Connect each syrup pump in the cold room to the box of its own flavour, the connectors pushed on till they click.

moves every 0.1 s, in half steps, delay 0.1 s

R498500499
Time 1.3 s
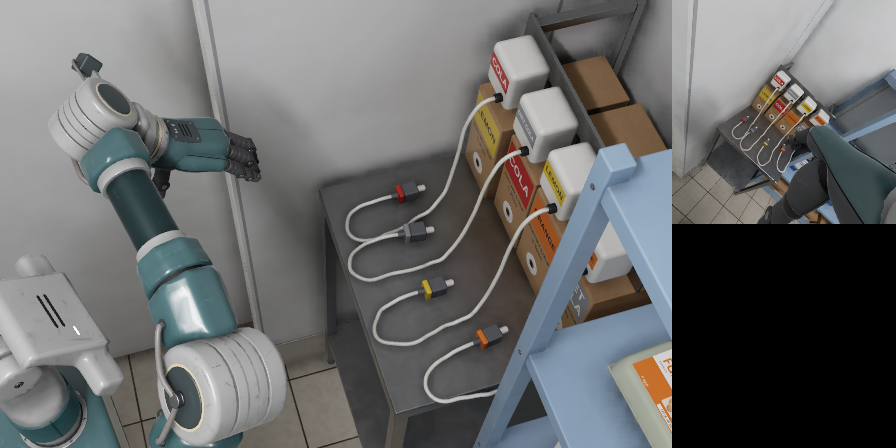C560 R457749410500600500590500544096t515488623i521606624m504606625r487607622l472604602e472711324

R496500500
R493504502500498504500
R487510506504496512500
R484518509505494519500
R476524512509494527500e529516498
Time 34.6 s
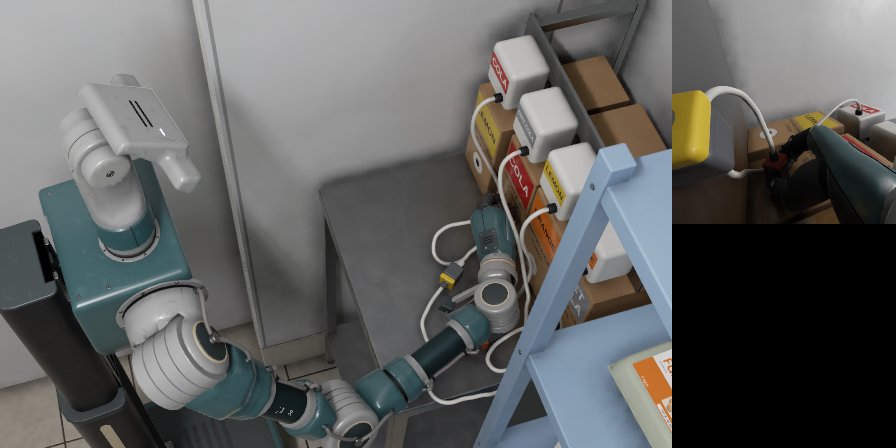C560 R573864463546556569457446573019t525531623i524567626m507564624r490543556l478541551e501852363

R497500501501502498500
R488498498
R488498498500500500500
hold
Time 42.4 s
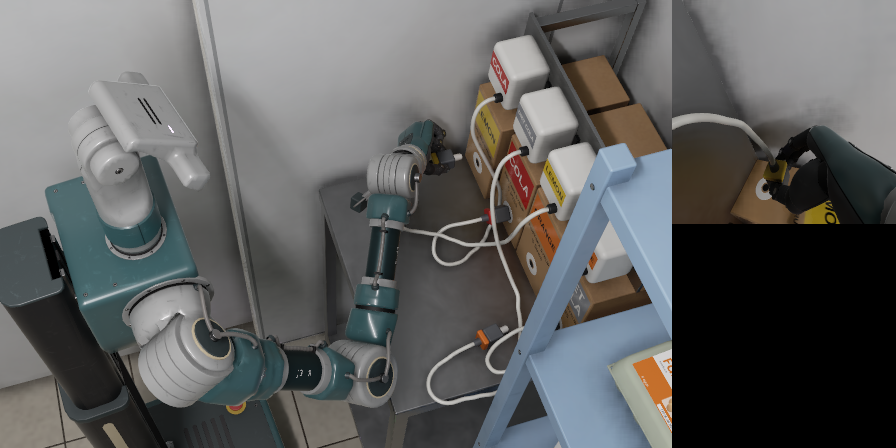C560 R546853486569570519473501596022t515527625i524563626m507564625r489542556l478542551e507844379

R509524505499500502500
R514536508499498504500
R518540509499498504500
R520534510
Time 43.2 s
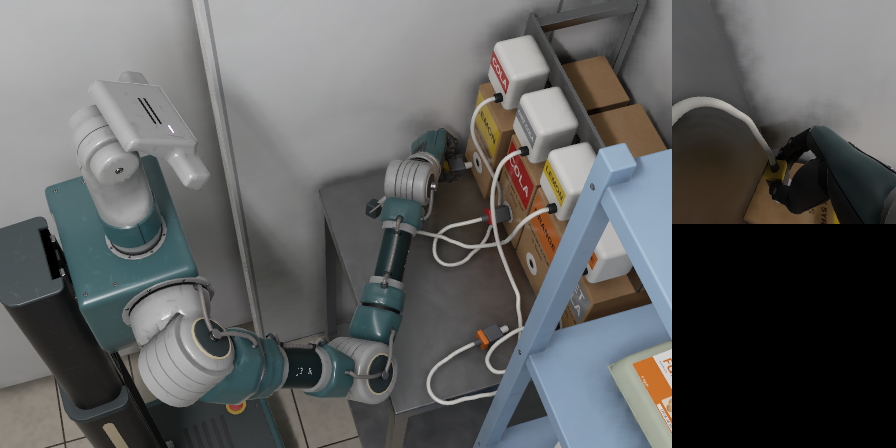C560 R552863489567572518472502596022t515527625i524563626m507564625r489542556l478542551e507844380

hold
hold
hold
R503498503
R510500506
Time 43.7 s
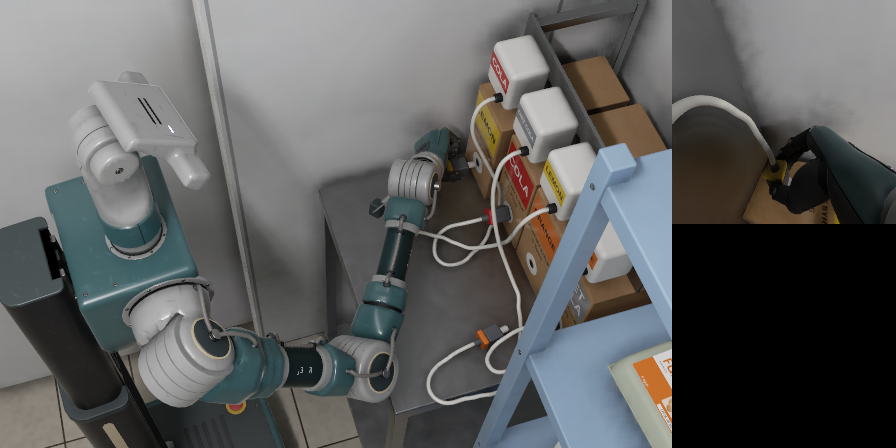C560 R553863489567571519472501596022t515527625i524563626m507564625r489542556l478542551e507843381

R517500507
R517498507
R515498506
R518498505
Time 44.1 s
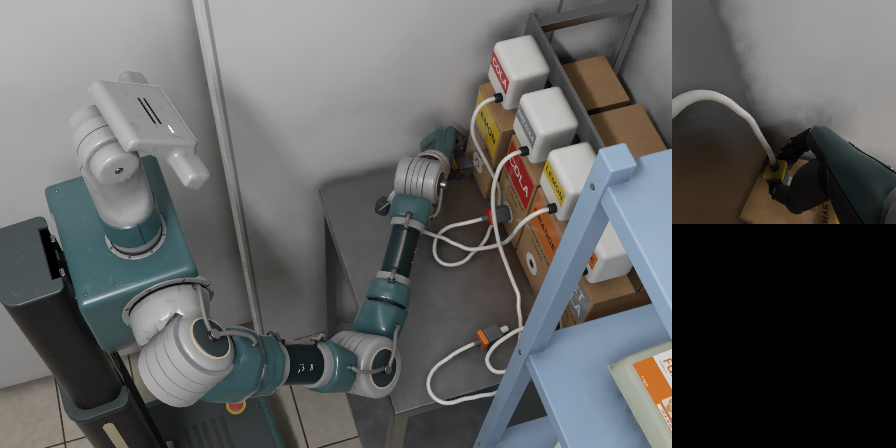C560 R556863490567572519472501596022t517527625i524563626m507564625r489542556l478542551e509842382

R516500502i497481493r500501500
hold
hold
R511500498500492500500t501538484i497478491m499485493
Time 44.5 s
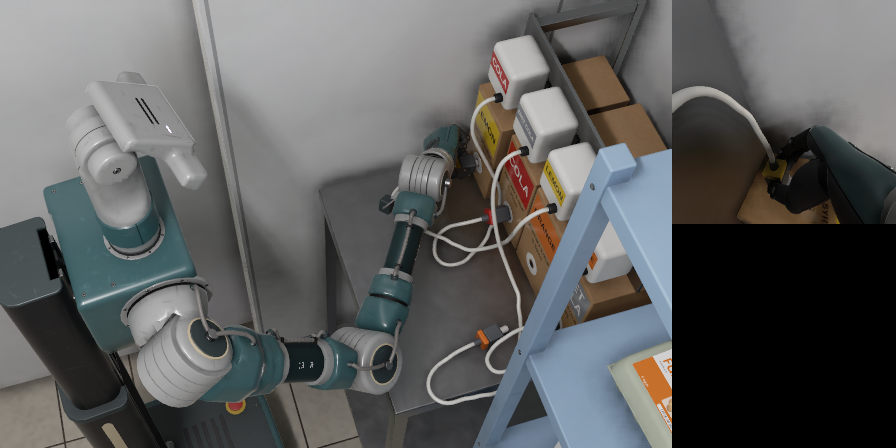C560 R557863491567572519472501596022t518527625i524564626m507563625r490543556l478542551e509841383

R517500496500486500500t505553468i495468484m498476487
R521498495501482498500t506557462i494466482m498473485
R525500497501482498500t506558460i493464481m497472484
R529500498501484498500i493465482m497471483
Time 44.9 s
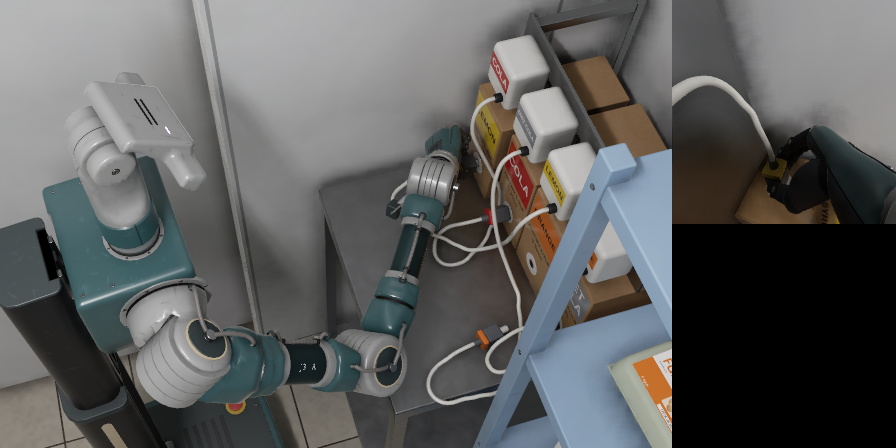C560 R558863491564572525463501593021t520527624i525564626m507562624r490543556l478542551e512839381

R531502497501486498500
R533502498500490496500
R532502500500494496500
R532504500501494498500
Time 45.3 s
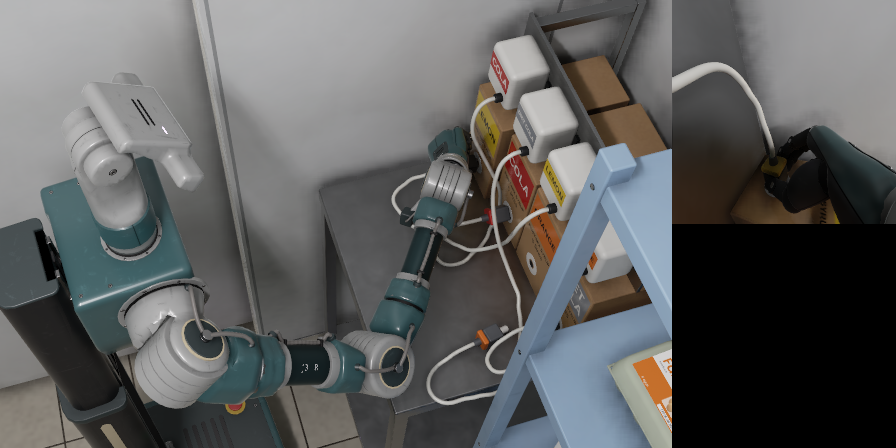C560 R559862491561572532453501588020t524529624i525565626m507562624r490543556l478542551e514836380

R531502497501494498500
R533502498501492496500
R535502499501494496500
R535502499501498496500
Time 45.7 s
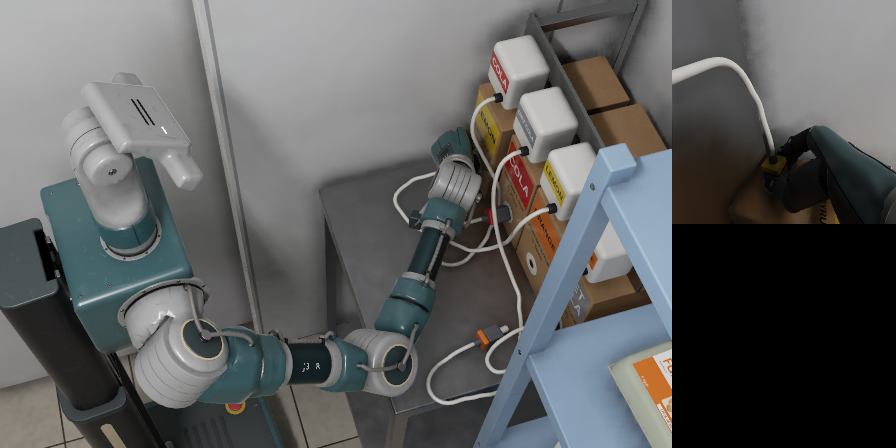C560 R560862491559573536448500585019t526530623i525566627m507562624r490543556l478542551e516835380

hold
hold
R520502499501502498500
R509502499
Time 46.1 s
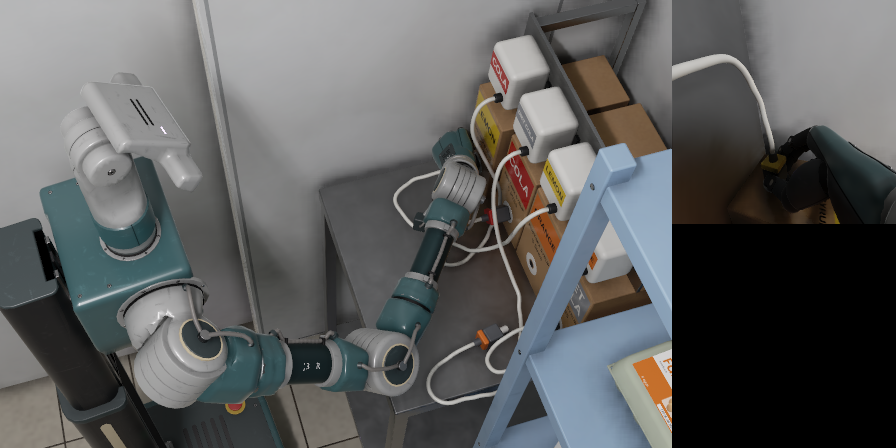C560 R561862491558573537446500584019t527531623i525567627m507562625r490543556l478542551e516834380

R499500497500500500500
R491498496
R491498496
hold
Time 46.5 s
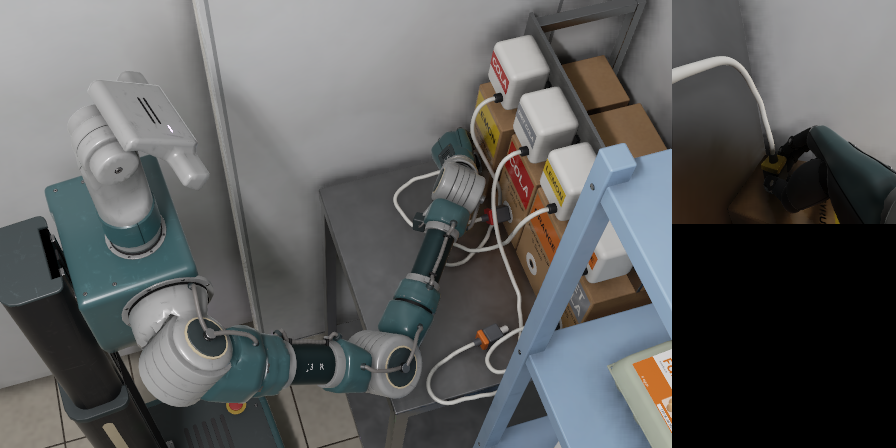C560 R560862491558573537446500584019t526530623i525567627m507562625r490543556l478542551e516835379

R493498497
hold
R493498497499500502500t500545475i495470488m498478488
R494498498t499517495i498489498m499492497
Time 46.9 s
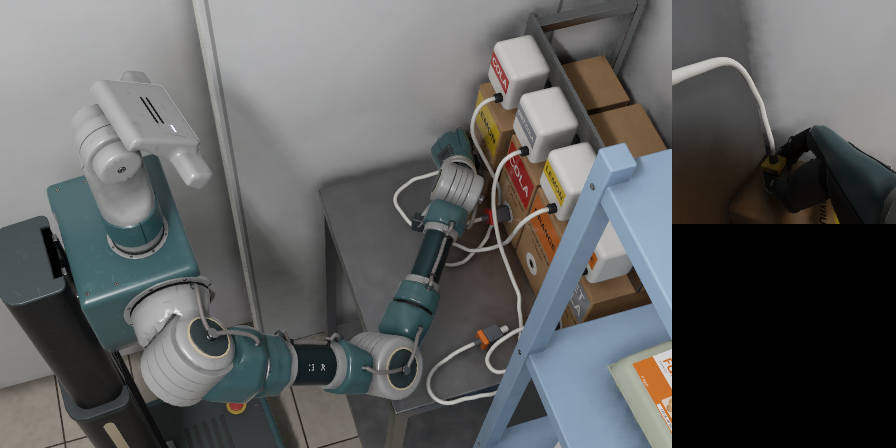C560 R560862491558572537446500584019t526530623i525567627m507562625r490543556l478542551e516835379

Rt500499500i500501500m499500500
R496498499i500502500m499501500
R496498499t500499499i500502499m500502499
R493494495500500500500t500499499i500502499m501502499
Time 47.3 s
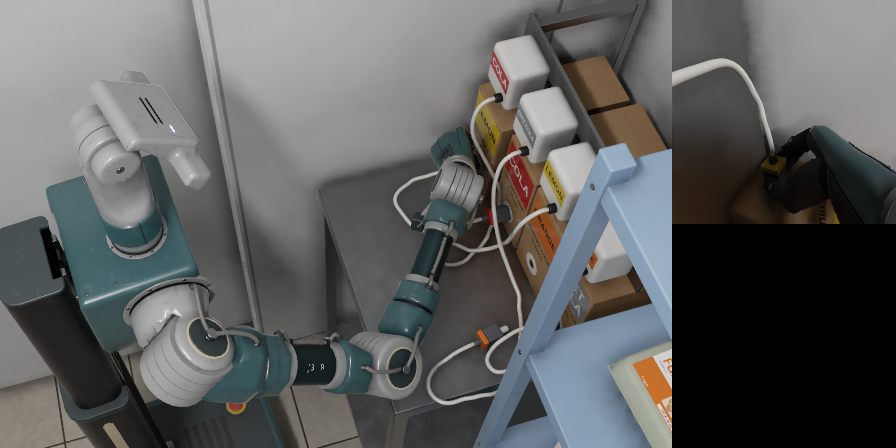C560 R560862490558573537446500584024t526528624i524569627m506564626r490543556l478542551e516835379

R490486492t498495500i500504500m501505500r500499501l500499501
R486474482t494490501i500508499m500512500r500500503
R477464472t492487501i499512498m500516500r500498506l500499503
R462462460500502500500t493489501m499512500r500499503l501498506
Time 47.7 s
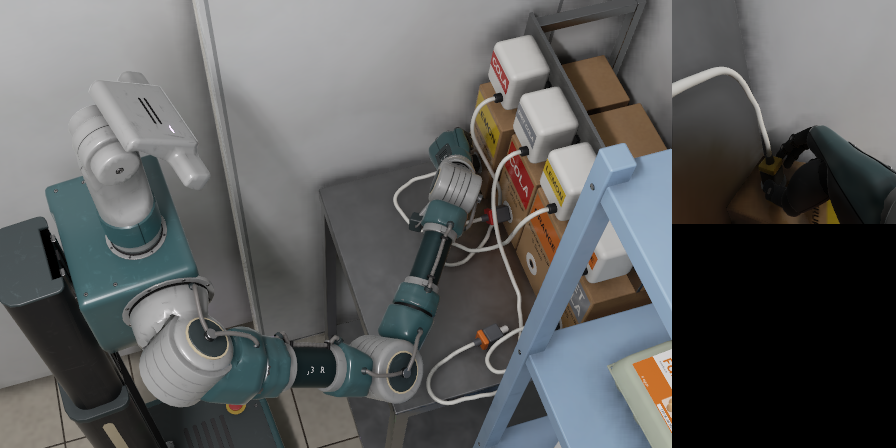C560 R559859488558573537446500584034t524523623i524574627m507570625r490542557l478541552e516835377

R449464448t495494500i500505499m500505500r501497504
R436472439500502500500i500500501r500498503l500500503
R425480432498502499500t498499500r500499503l500500502
R426488426498504499500r500500502
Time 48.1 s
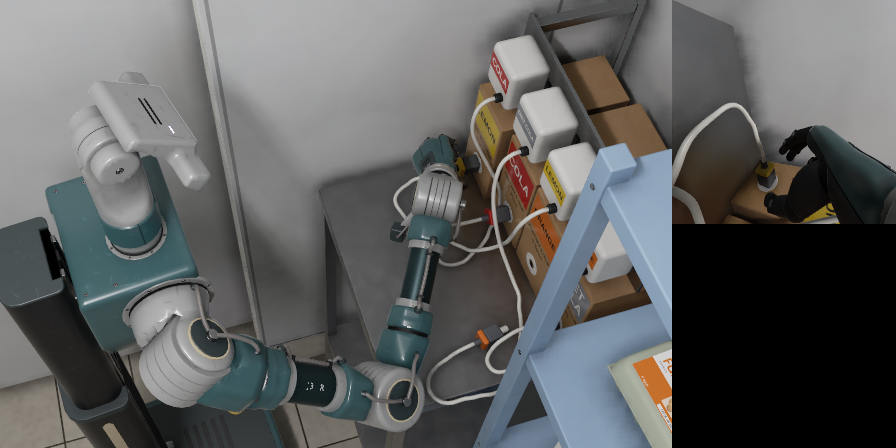C560 R549852478558573536448500585054t516513624i524583625m507581625r490539563l478539558e516838365

R434490421i500499500
R454496409500504500500r500501502l501500501
R475500398
R495504391498504499500
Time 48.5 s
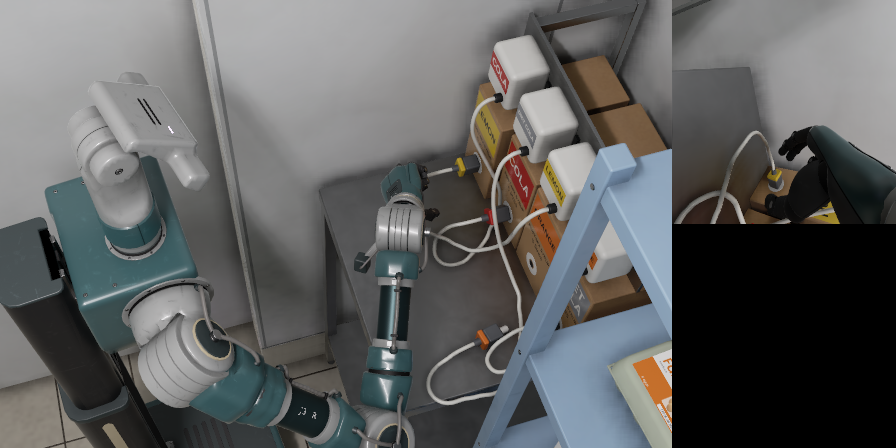C560 R536849461560572535450500587054t515512624i524581626m507581625r490540565l478539559e512841349

R510504386
R514506385498504499500
R515506384
R514506385501504498500
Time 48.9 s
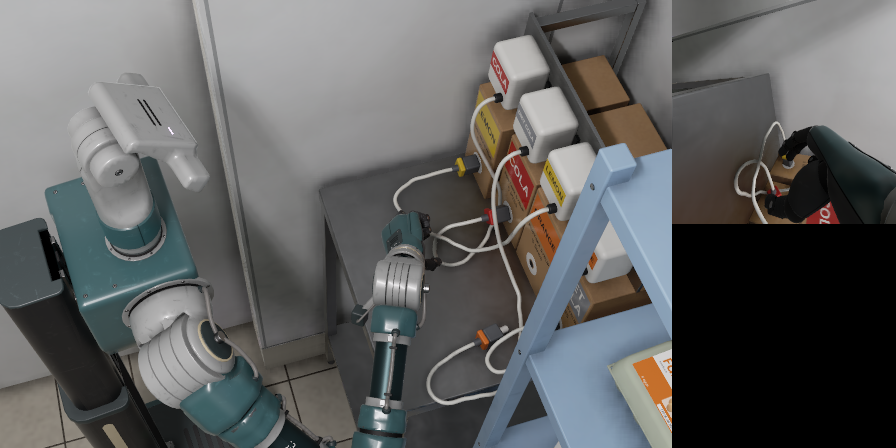C560 R538850436561572533452500588054t515512624i524581626m507581625r490540566l479539560e506836324

R516508388
R519514400500504500500
R525520413
R529526432498502499500
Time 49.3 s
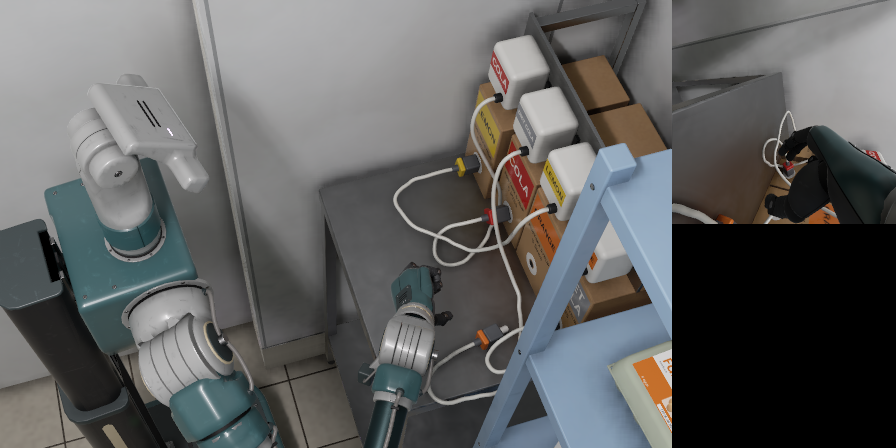C560 R542852412562571532454500589054t515512624i524581626m507581625r490540566l479539560e497822300

R529528447498502499500
R521524467
R512514481
R503506493
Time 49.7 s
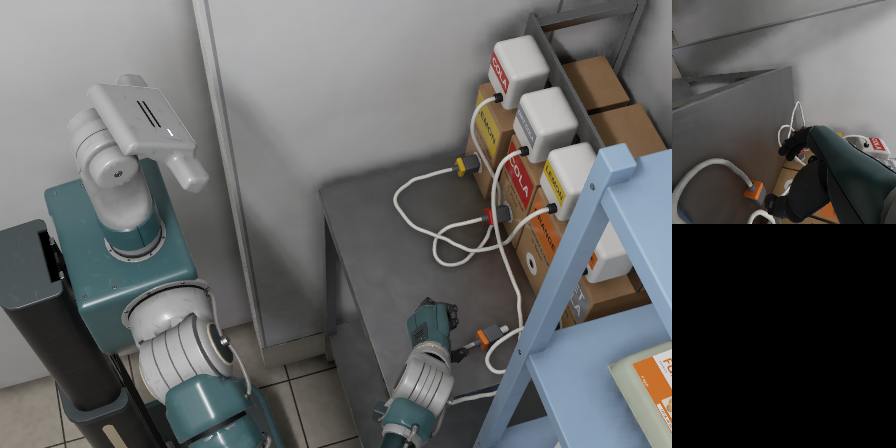C560 R547858400563572531455501589054t515512624i524581626m507581625r490540566l479539560e493813293

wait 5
R497498503
hold
hold
hold
